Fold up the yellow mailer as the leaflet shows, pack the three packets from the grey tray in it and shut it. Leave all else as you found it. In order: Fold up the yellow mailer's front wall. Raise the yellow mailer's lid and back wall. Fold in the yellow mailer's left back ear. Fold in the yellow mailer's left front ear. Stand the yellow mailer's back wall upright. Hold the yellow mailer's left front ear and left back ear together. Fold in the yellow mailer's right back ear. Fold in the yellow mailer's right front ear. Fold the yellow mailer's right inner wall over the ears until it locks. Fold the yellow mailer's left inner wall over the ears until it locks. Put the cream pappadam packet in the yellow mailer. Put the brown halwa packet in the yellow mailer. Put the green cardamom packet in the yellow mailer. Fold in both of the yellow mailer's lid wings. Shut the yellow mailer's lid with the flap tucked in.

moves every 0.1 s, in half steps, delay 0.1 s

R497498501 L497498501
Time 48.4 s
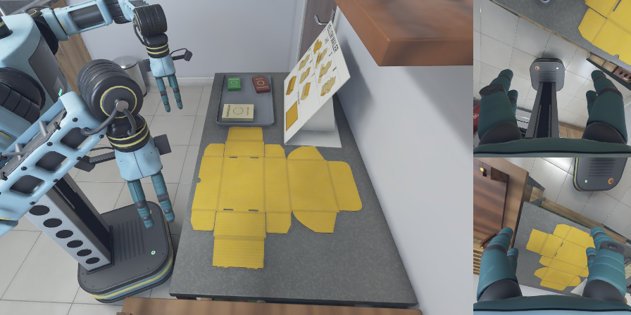C546 R458600327500600500464500593112t519434631i519566631m481566631r481434631e398578291 L444612430500600500536500407112t519566631i519434631m481434631r481566631e402566493

B502498496
B506494484
B512488469
B518481454
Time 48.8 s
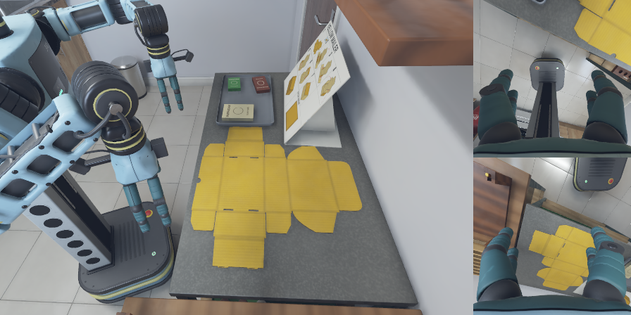C546 R457600323500600500467500594112t519434631i519566631m481566631r481434631e398578289 L446612426500600500533500406112t519566631i519434631m481434631r481566631e405566492

L502502497 B523476442
B525472434
B527470429
B527469428
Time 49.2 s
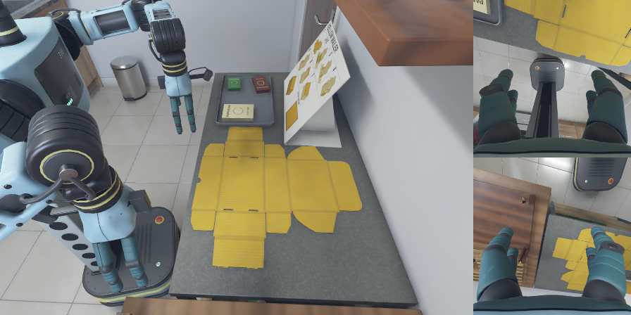C546 R454600297500600500484500599112t519434631i519566631m481566631r481434631e390578276 L461612400499600500516500401112t519566631i519434631m481434631r481566631e430566474

B526471430
B524474437
B520478447
B515483460
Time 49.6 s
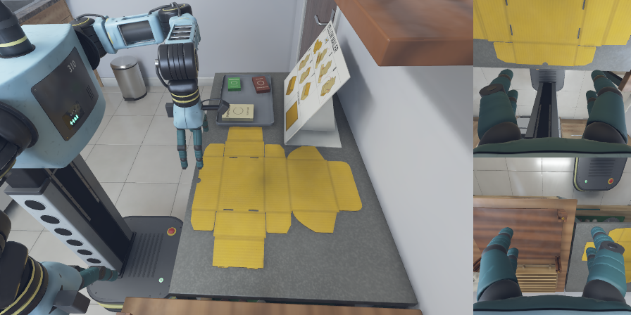C546 R444600269500600500504500600112t519434631i519566631m481566631r481434631e376578261 L472612369500600501496501400112t519566631i519434631m481434631r481566631e456566447

B510490475
hold
hold
hold
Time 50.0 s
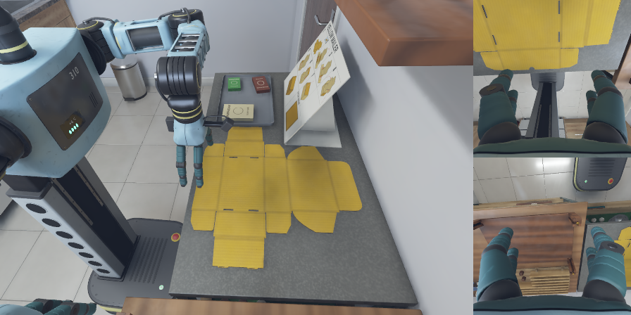C546 R439600261500600500510500599112t519434631i519566631m481566631r481434631e370578256 L473612359500600501490501401112t519566631i519434631m481434631r481566631e465566435

hold
R499502497
hold
hold
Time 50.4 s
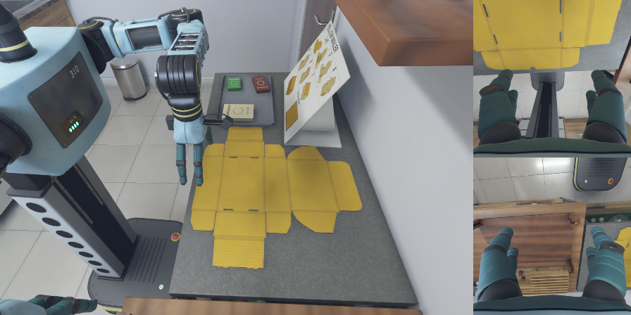C546 R440600261500600500510500599112t519434631i519566631m481566631r481434631e371578256 L473612359500600501490501401112t519566631i519434631m481434631r481566631e465566435

hold
hold
hold
hold
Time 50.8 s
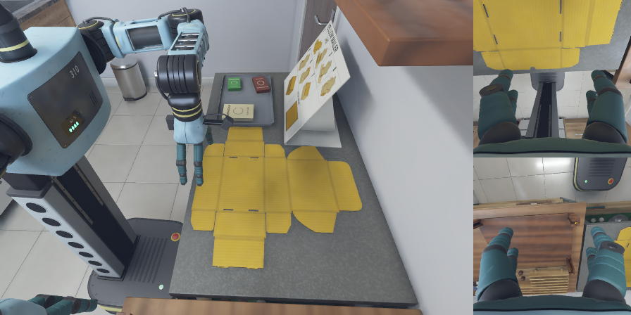C546 R439600261500600500510500599112t519434631i519566631m481566631r481434631e371578256 L473612360500600500490500401112t519566631i519434631m481434631r481566631e465566435

hold
hold
hold
hold
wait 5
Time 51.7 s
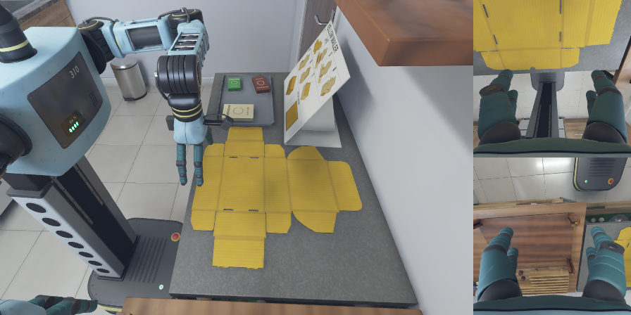C546 R439600261500600500510500599112t519434631i519566631m481566631r481434631e371578256 L473612359500600501490500401112t519566631i519434631m481434631r481566631e465566435

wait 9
R529498493487514477500t500507500i500493500m500493500r500507500 L512500518497490493500t500493500i500507500m500507500r500493500
R561500478475528452500t500512500i500488500m500488500r500512500e489528505 L526502532495480489500t500488500i500512500m500512500r500488500
R590496467470542427500t500511500i500489500m500489500r500511500e484548509 L541502550492470483500t500488500i500512500m500512500r500488500
R603492458472546413500t500511499i500489499m500489499r500511499e481562514 L549504557491464482500t500489500i500511500m500511500r500489500
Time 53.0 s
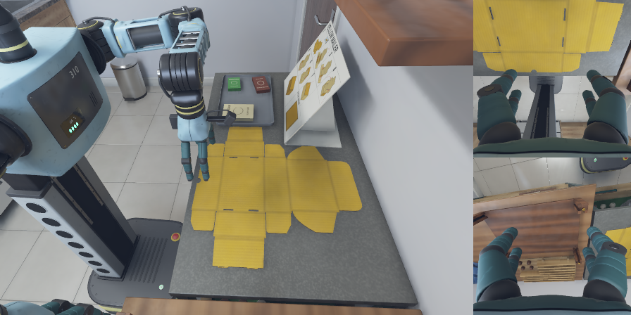C546 R446601258516598490521506598098t519443631i519558632m481558632r481442632e370579256 L476613362504600499497499400098t519557631i519442631m481442631r481558631e465566438

R605486455478548403500t500511500i500489500m500489500r500511500e469568520 L554504560489462481500t500489500i500511500m500511500r500489500
R601482457487544402500t500502500i500497500m500497500r500503500e466562523 L554506563488460482500t500498500i500503500m500504500r500496500
R596476465495538400500t500510500i500485500m500485500r500515500e464556524 L554508563488458482500t500491500i500515500m500515500r500485500
R593472473502530400500t500503500i500497500m500497500r500503500 L551510563487458484500t500497500i500504500m500504500r500496500
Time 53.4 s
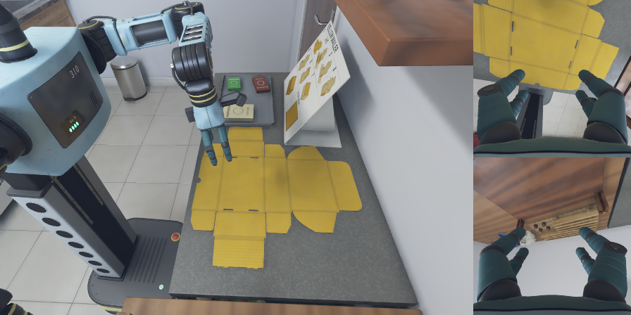C546 R466598249559575468550498587079t519452631i519548631m481548631r481452631e366589259 L487614373516598494520491402079t519548631i519452631m481452631r481548631e465566450

R594470486507522404500t500512499i500484499m500484499r500516499 L551510563486458486500t500499500i500501500m500501500r500499500
R598468501509514407500t500498500i500502500m500502500r500498500 L551510563486458486500t500501499i500498499m500498499r500502499
R604466522508502414500t500497500 L550512565485458487500
R610464540503492417500 L550512565485458487500
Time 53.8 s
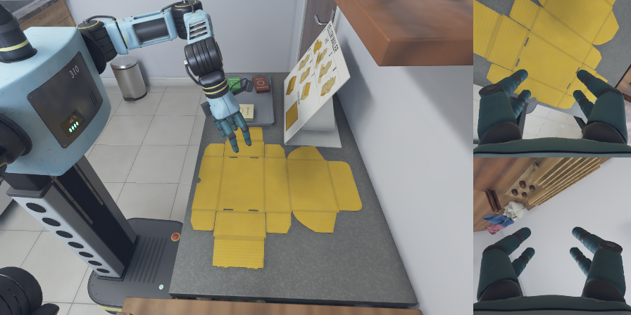C546 R484592246585534460551465578064t519459631i519539631m481539631r481461631e364597262 L497615383527596491543479412072t519544631i519456631m481456631r481544631e462568461

R615462563496482427500 L547514566485458487500
R617462584485472437500 L547514566485456487500
R619464609460458456500 L545516566483456489500
R616468631435446471500 L545516566483458489500
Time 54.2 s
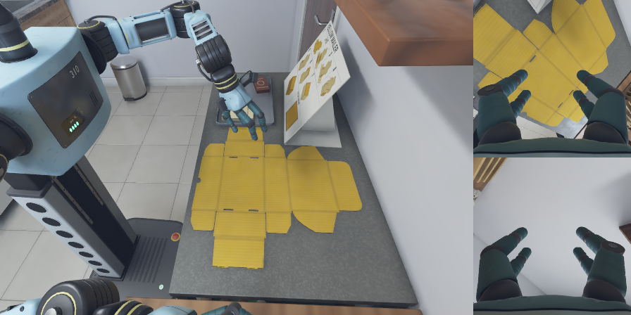C546 R506585256595494469525452584071t519456631i519544632m481544632r481456632e377603262 L506618395537592490563467429072t519544631i519456631m481456631r481544631e459571471

R603476651423438482500 L543518565483460489500
R584486665421432488500 L543518565483460489500
R561502678427426494500 L540520566482460490500
R536520686431422502500 L539520567484460492500
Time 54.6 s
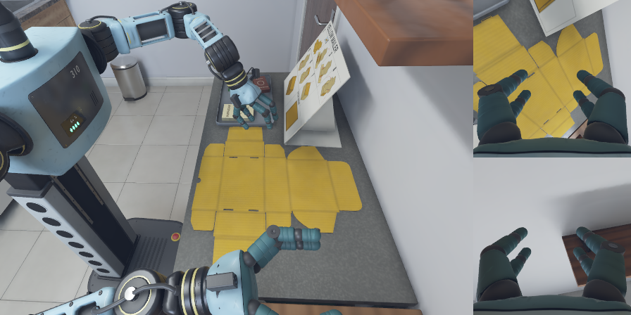C546 R525581283597479511487493599072t519456631i519544632m481544632r481456632e395607264 L514621406545589491576457451072t519544631i519456631m481456631r481544631e455574478

R509544684429422512500 L537522566485460490500
R484568675425424522500e568402488 L539522565485462490500
R465598652416430532500e559402494 L536524565483464489500
R454624628409438542500 L535526562483466489500
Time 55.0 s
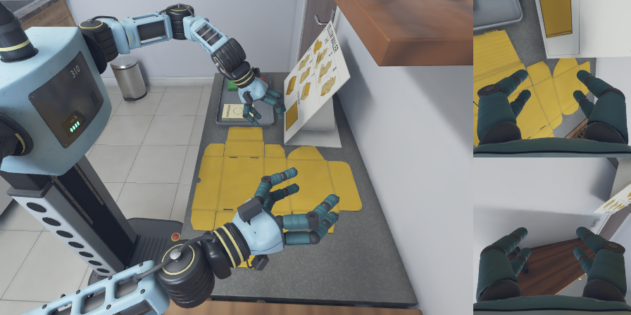C546 R527590318581501558444529578072t519456631i519544632m481544632r481456632e408594262 L522625417551585493582449475072t519544631i519456631m481456631r481544631e451577484

R456642591399450550500 L532530556487470491500
R464650553390464552500 L529536543490476493500
R487640505381482548500 L524546526496486495500e503512495
R507620468374496540500 L521554512
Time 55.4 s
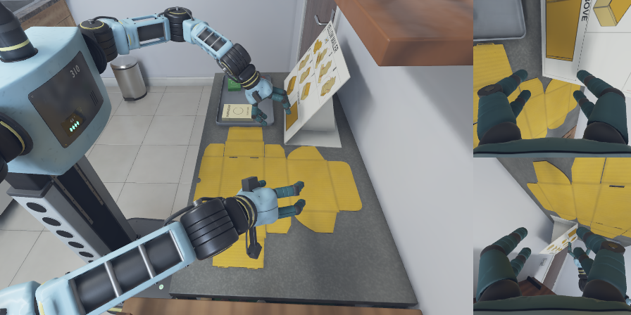C546 R519616334554559561416542534072t519456631i519544632m481544632r481456632e419581264 L528631427556583496582444494072t519544631i519456631m481456631r481544631e448580487

R525586445378508527500 L516550501499498497500
R533558440396512514500 L512542501
R531548458432510505500 L504524501
R523550480 L498508499500500500500
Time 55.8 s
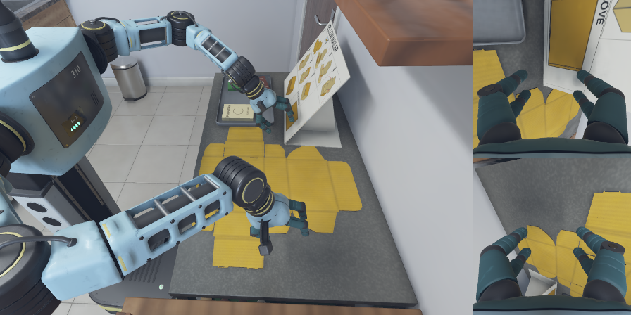C546 R524633323542590506409542507072t519456631i519544632m481544632r481456632e435572276 L532640427557582497582443496072t519544631i519456631m481456631r481544631e449582485

R515550496488502499500 L497500498
R510542499
R506526502
hold
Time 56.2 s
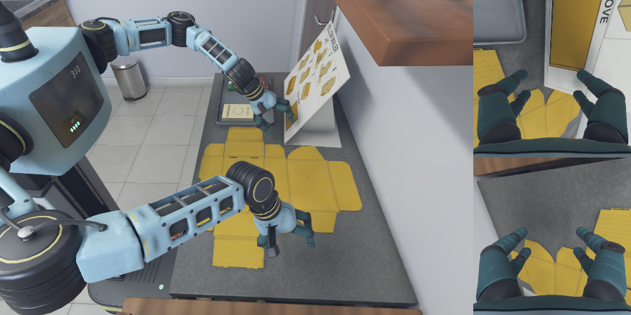C546 R527641321542591497409542505072t519456631i519544632m481544632r481456632e440574282 L532641427557582497582443496072t519544631i519456631m481456631r481544631e449583485

hold
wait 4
R497498501 L497498501
R496496499
hold
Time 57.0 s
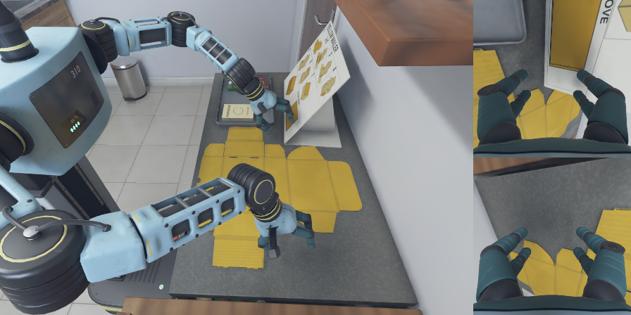C546 R527642322542591497409542505072t519456631i519544632m481544632r481456632e441575283 L532641427557582497582443496072t519544631i519456631m481456631r481544631e449583485

R496498499
hold
hold
R496516502 L494514501
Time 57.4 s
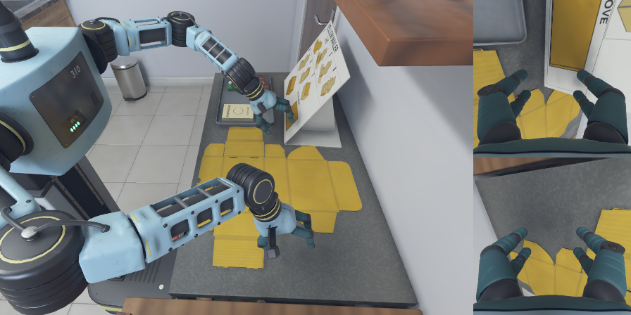C546 R527642322542591497409542505072t519456631i519544632m481544632r481456632e440575283 L532641427557582497582443496072t519544631i519456631m481456631r481544631e449583485

R495530504 L491530503
R495536504 L491536503
R496532502 L494532501
R498522499 L497522501
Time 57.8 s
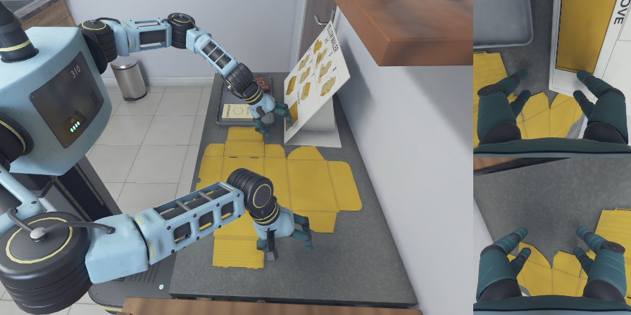C546 R527647322542591498409542505072t519456631i519544632m481544632r481456632e441577283 L531645428557582497582443496072t519544631i519456631m481456631r481544631e448584485

R498516499 L498514499
L498506499
hold
L498502499
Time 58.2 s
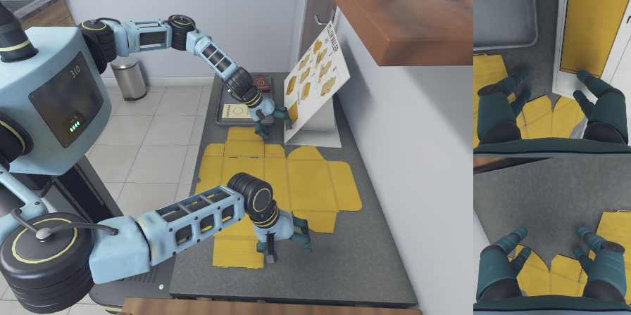C546 R527649322542591497409542505071t519456631i519543632m481543631r481456632e441578284 L531648428557582497582443496071t519544631i519457631m481457631r481544631e449586485

Ri500502499m500502499 Lt500500501m500499501
Li500498501m500498501
R496502499 L496502499
R481500499 L484500499
R465498498m500503500 L468500498i500497500m500497500
R450498495i500503500 L450498495m500496500
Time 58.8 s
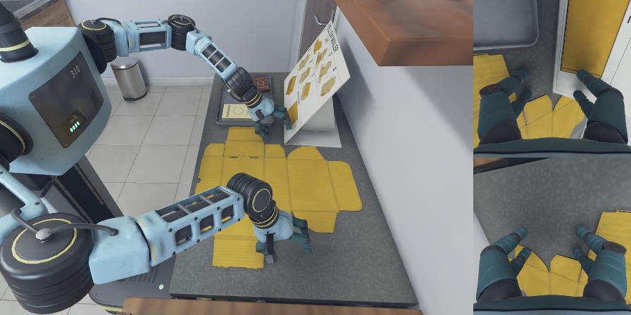C546 R526649322542591498409542505070t519456631i519542631m481542631r481456632e441578283 L530648428557582497582443495070t519544631i519458631m481458632r481544631e448586485

R441498494i500503500 L441498494i500495500m500495500
R438500495e472492467 L437500494
R438500495m500503500e474492470 L438500495
R448500494e476492474 L447502496m500496499
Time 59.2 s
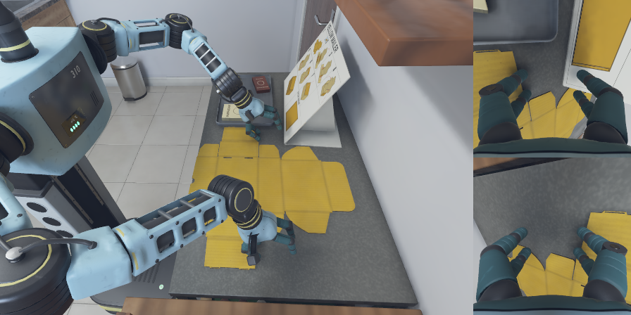C546 R517649322543590497410543505072t519456631i519544631m481543631r481456632e436577277 L521647427557582497582442496072t519544631i519456631m481457632r481544631e445586489

R459500496i500501501e480494479 L459502496
R475500498i500500501 L473502497i500497499
hold
Rm500502501
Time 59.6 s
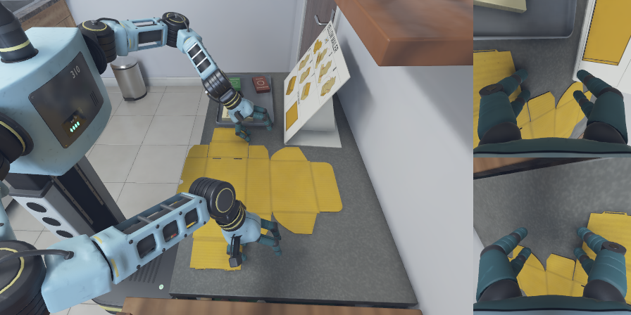C546 R509649321542591498410542505072t519456631i519544631m481544631r481456632e432575273 L514648426557582497582442495072t519544631i519456631m481456631r481544631e442586491

Ri500501500
hold
R497496501i500501499 L497496501
R498468503m500503500 L500480500e503488499
R492440512499498497500 L499460497501498503500e506480499
